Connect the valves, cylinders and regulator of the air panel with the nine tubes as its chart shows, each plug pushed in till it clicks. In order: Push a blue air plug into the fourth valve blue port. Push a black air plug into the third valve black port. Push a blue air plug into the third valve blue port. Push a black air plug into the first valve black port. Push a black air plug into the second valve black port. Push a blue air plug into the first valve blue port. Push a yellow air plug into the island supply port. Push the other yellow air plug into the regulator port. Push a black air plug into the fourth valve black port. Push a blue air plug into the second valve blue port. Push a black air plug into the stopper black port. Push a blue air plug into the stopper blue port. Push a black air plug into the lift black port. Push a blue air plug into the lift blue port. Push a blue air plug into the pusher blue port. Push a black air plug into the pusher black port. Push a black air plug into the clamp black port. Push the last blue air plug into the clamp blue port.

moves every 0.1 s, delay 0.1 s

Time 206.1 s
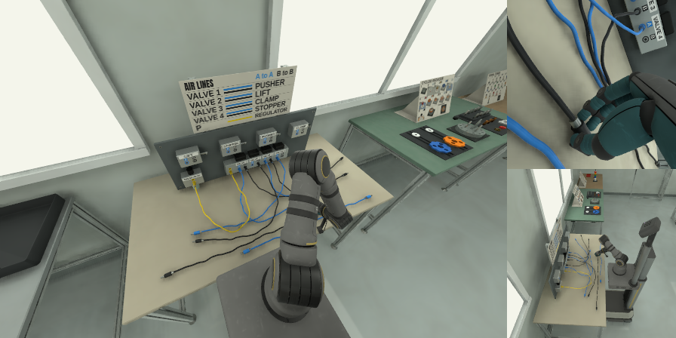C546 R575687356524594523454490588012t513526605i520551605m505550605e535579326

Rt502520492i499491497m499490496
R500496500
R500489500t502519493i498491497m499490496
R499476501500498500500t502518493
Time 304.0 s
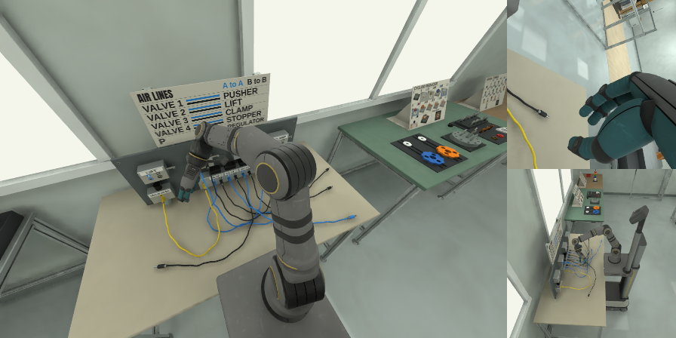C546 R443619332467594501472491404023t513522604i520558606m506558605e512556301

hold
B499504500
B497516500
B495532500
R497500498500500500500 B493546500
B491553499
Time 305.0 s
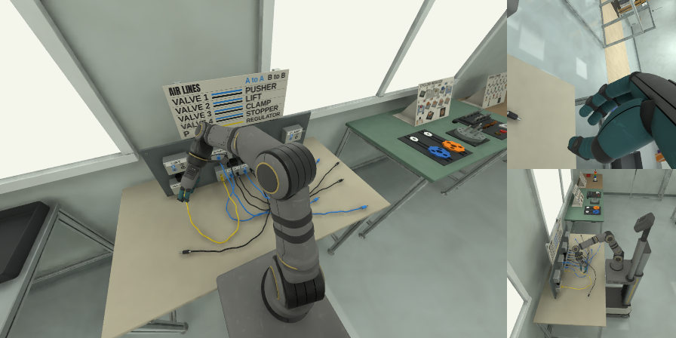C546 R444619333467594500472491404023t513522604i520558606m506558605e512556301

hold
hold
hold
hold
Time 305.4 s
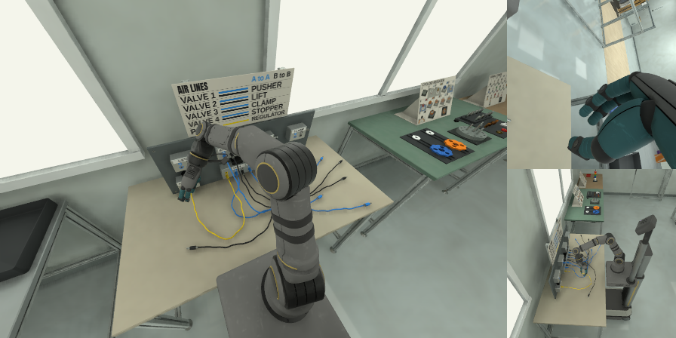C546 R443619332467594500472490404023t513522604i520558606m506558605e512556301

hold
hold
R500507498500499500500
R498516494500497500500
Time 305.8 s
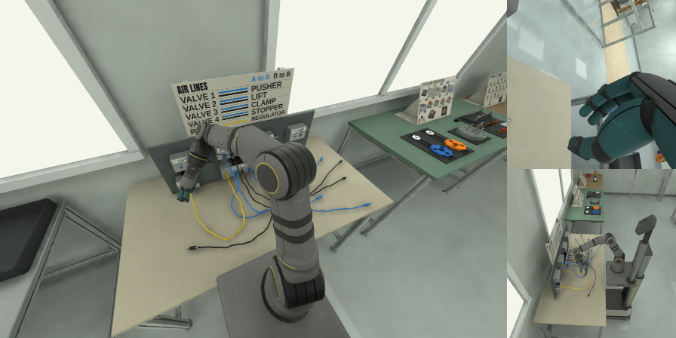C546 R443619332467594500472491404023t513522604i520558606m506558605e512556301

R495534488500493500500
R492550483500490500500
R491564478500488500500
R490571475500487500500
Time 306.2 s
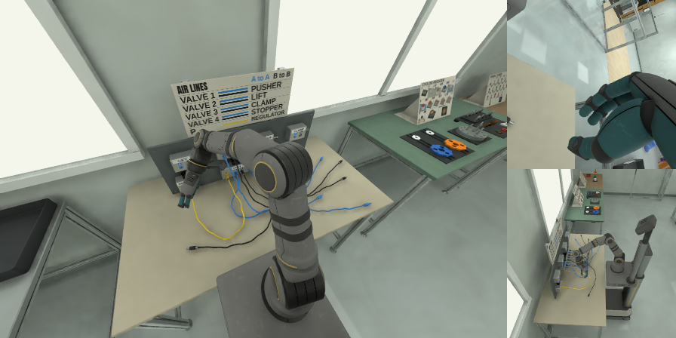C546 R442629329467594498479491403023t513522604i520558606m506558605e510559305

R490574474500486500500
R490575473500486500500
R489575474500486500500
R489574474500486500500
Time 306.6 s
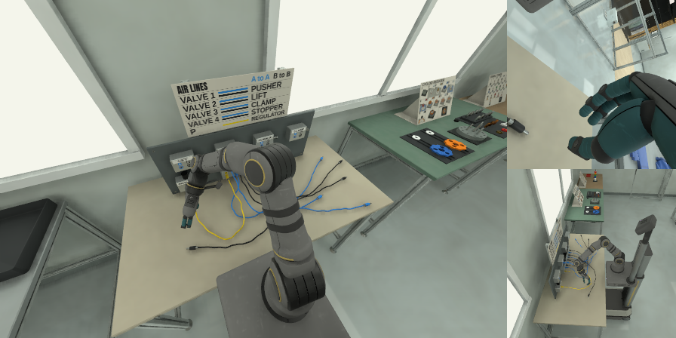C546 R438652321468594493493490401023t513522604i520558606m506558605e504567313

R491570478500488500500
R493563482501491500500
R497549488501494500500
R499534493
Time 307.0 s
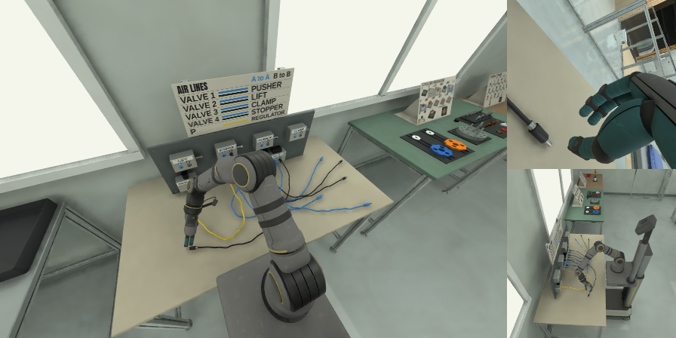C546 R435673314469594489505490401023t513522604i520558606m506558605e496578320

R500519498
hold
hold
hold
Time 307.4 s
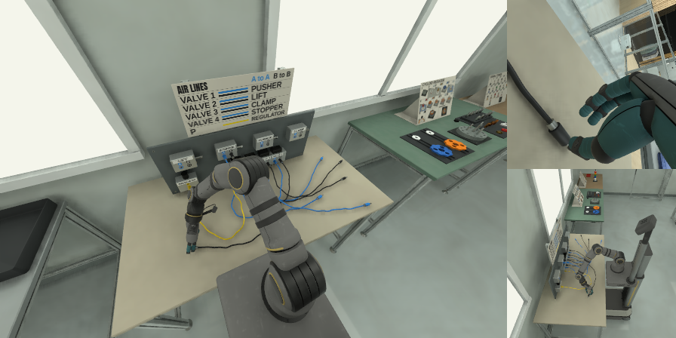C546 R435680313469595489507491401023t513522604i520558606m506558605e495581321

hold
R501503500500499501500
R501508501e496505501
R501514501499498501500
R501518501
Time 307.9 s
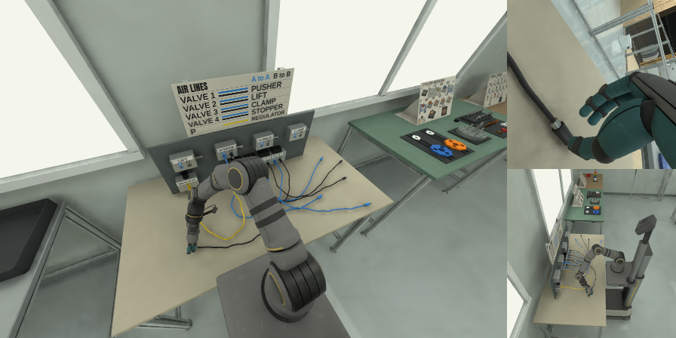C546 R435682313469594489508491401023t513522604i520558606m506558605e494583322

R501518501
R501515500
hold
R501505500
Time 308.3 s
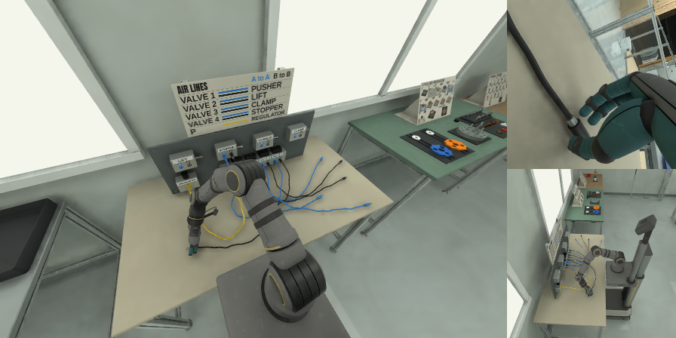C546 R435687313469594487509490401023t513522604i520558606m506558605e493587323

hold
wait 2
Rt501504500i500494500m500495500
hold
Ri500494500m500495500
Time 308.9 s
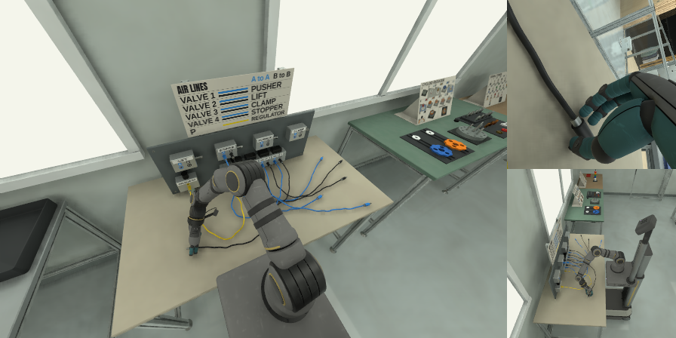C546 R435687313469594488509490401020t512523604i520555606m506556605e493587323

Rt501504500i500494500m500495500
Ri500494500m500495500
Rt500501500i500493499m500495500
Ri500496499m500499500
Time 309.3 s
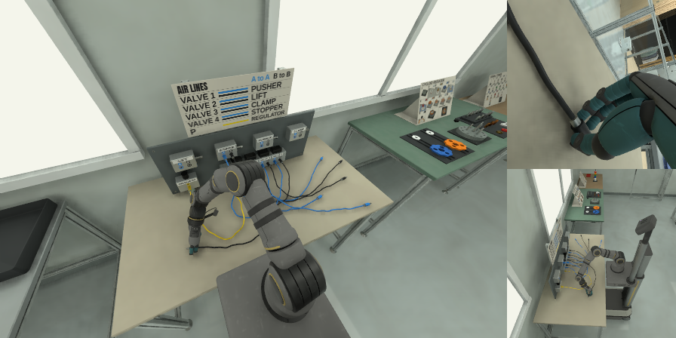C546 R435687313469594487509490401012t513526605i520550606m506550606e493587323

Rt501509498i499494498m500496498
Rt502519494i498491496m499493496
Rt503524491i497488495m499490495
R501498501
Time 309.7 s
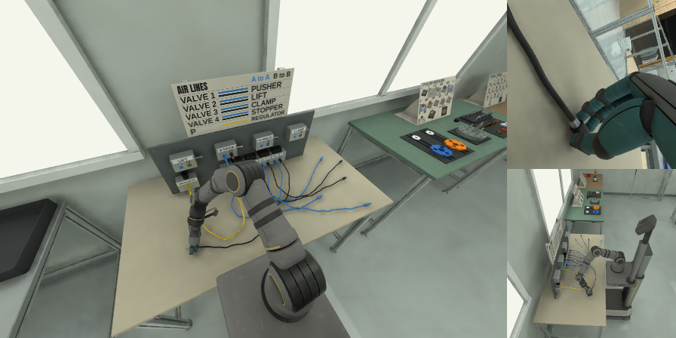C546 R435687313469594487509490401009t512527604i520549606m505548605e493587323

R501494501t503523491i497486495m499490495
R501485499501499500500
R502475496501497501500t502516494i498489496m500493497
R504469488500493503500i498490496
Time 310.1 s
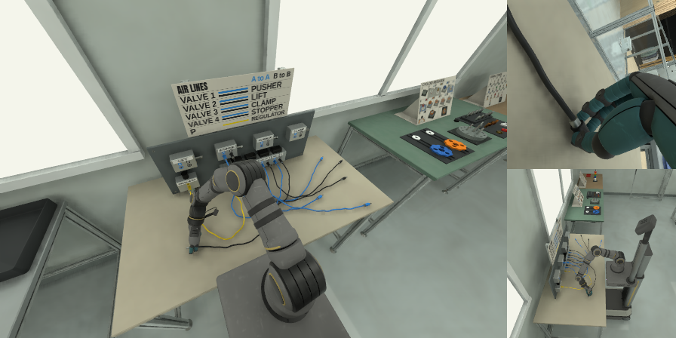C546 R435685313469594488509490401008t512527604i520548606m504548605e494584322

R507468478500488505500
R510470470500484506500e513477491
R511472467501483508500e518480495
R510471476501489508500e526483499
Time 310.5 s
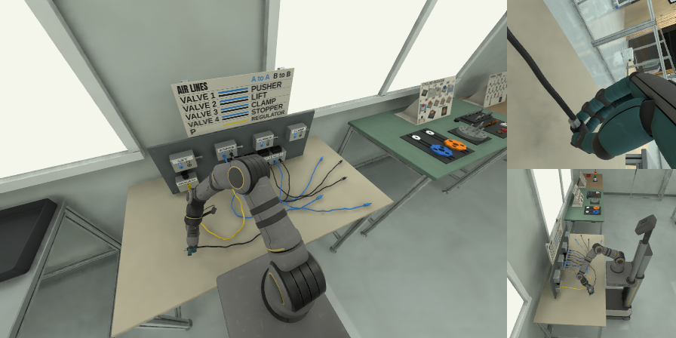C546 R437674305465592484524492403009t512527604i520548606m506548605e497577319

R508468493502498508500t503518494i498490496e534483501
R504464512502509508500t502517494m499494497
R501461525502517508500
R499459533502523508500
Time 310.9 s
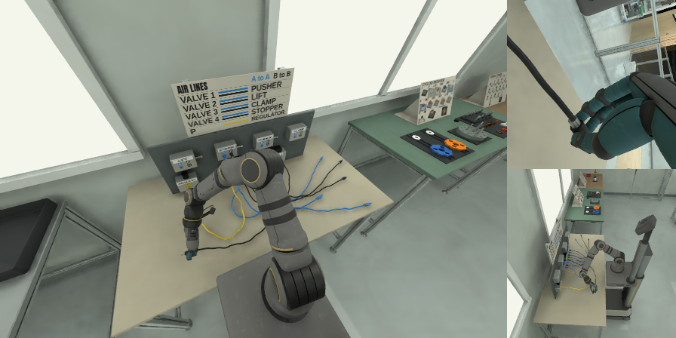C546 R439666304458590486524496403009t512527604i521548606m505548605e507571319

R499459536502525508500t503517494
R498459538502526507500
R498460538502526507500
R497463538502526506500t503518493m500493497
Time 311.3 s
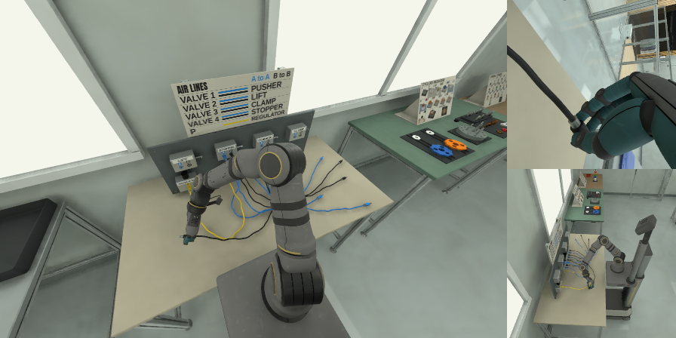C546 R438653315450586500498499400009t512527604i521548606m505548605e516564313

R497468538502526505500t503517494m500494497
R497473539502526504500
R497476539502527503500
R496478539502527503500
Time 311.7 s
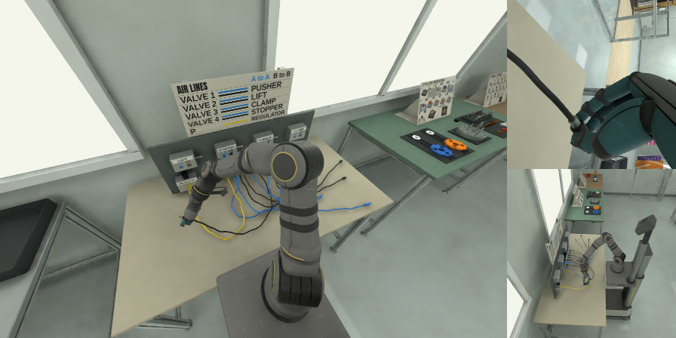C546 R437643327448584516471501404009t513527604i521548606m505548605e521559308

R496479539502527503500
R496479539502527503500
R496479539502527503500
R496479539502527502500
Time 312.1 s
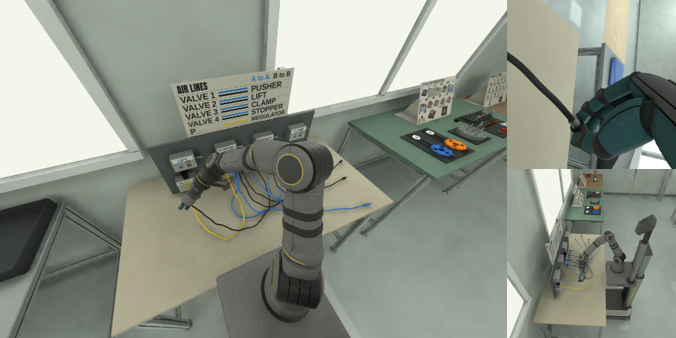C546 R436637339452582532446502416009t513527604i521548606m505548605e522557304

R496480540502527502500
R495481540502527502500
R495483541502527503500
R495487542502527502500
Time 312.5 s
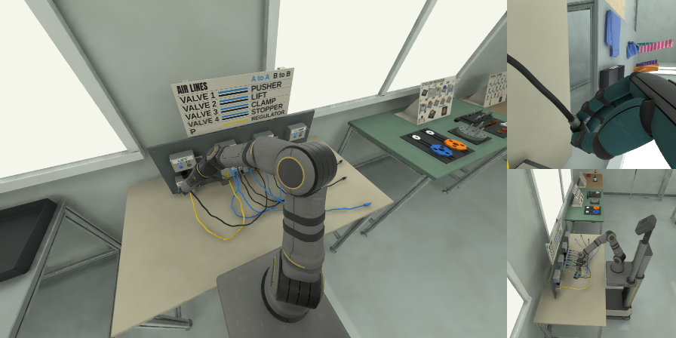C546 R434631352462580546424502435009t513527604i521548606m505548605e521555302

R494490541500525502500t503519493i497489496m499493497
R493494539497521499500t503522492i497488495m499492497
R492500534491515497500t504524490i497486494m499491496
R492506530485510494500
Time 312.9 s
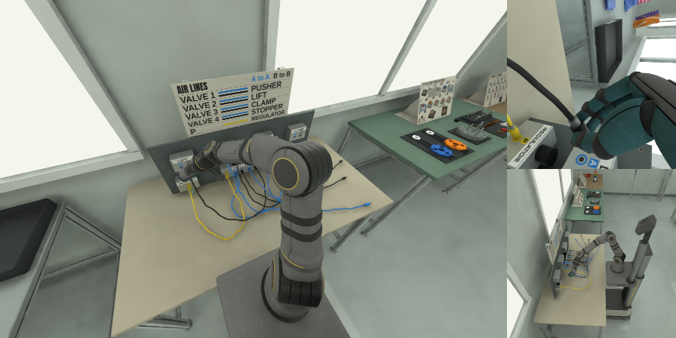C546 R433628366475581553410500457008t512527604i521548606m505548605e517557304

R492511526481505492500
R493512522481503491500
R495511517484501492500
R497508511489501494500
